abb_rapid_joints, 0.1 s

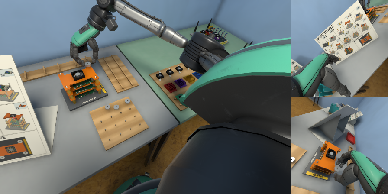R joints 65 51 -48 81 96 -76 -49, 565 -244 126, 0 1 -100, 37 93 1, 27, tips 15 26 124, 23 67 125, 6 68 125, -10 40 63, -22 40 57. L joints 59 116 -50 127 115 -48 -17, 383 371 213, 0 0 -100, -88 48 0, 96, tips 15 12 123, 21 -106 124, 4 -106 125, -13 -107 122, -28 -104 102. Torso joints 238. Base. Head -46 46. Camera 111 -58 483, 38 -50 -78, -71 -70 9
T_ROB_R: MoveAbsJ [65.1,51.2,-47.9,81.0,96.0,-76.2,-48.8], vmax, fine, tool0;
T_ROB_R: g_MoveTo 26.5;
T_ROB_R: Set_thumb [14.5,25.9,124.2];
T_ROB_R: Set_index [23.5,67.3,124.8];
T_ROB_R: Set_middle [5.9,67.5,124.7];
T_ROB_R: Set_ring [-9.9,40.1,62.6];
T_ROB_R: Set_little [-21.8,39.7,56.9];
T_ROB_L: MoveAbsJ [58.9,115.9,-50.4,126.5,115.4,-48.0,-17.4], vmax, fine, tool0;
T_ROB_L: g_MoveTo 96.0;
T_ROB_L: Set_thumb [15.1,12.0,123.1];
T_ROB_L: Set_index [21.1,-105.7,124.2];
T_ROB_L: Set_middle [4.0,-106.2,125.3];
T_ROB_L: Set_ring [-12.5,-106.9,121.5];
T_ROB_L: Set_little [-28.1,-104.4,102.2];
Set_torso [237.8];
Set_base [0.0,0.0,0.0];
Set_head [-45.8,46.1];

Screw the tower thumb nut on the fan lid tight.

T_ROB_R: MoveAbsJ [71.7,41.0,-49.6,63.4,100.0,-93.3,-77.5], vmax, fine, tool0;
T_ROB_R: g_MoveTo 26.4;
T_ROB_R: Set_thumb [14.7,26.1,124.2];
T_ROB_R: Set_index [23.4,67.4,124.8];
T_ROB_R: Set_middle [5.9,67.0,124.7];
T_ROB_R: Set_ring [-9.9,40.2,63.9];
T_ROB_R: Set_little [-21.9,40.0,58.4];
T_ROB_L: MoveAbsJ [59.0,115.9,-50.4,126.5,115.5,-48.1,-17.5], vmax, fine, tool0;
